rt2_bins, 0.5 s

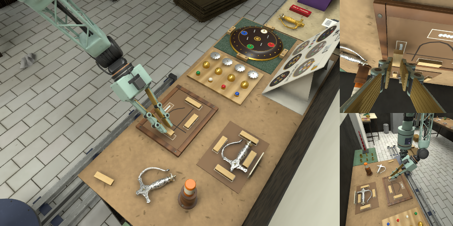R 819 -477 848, -2 -76 -65, 100 -2 -1, 21. Base. Camera 424 -815 1666, 45 35 -82, 62 -79 0

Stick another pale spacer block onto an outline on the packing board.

0 131 126 123 128 129 127 236 128 128 128
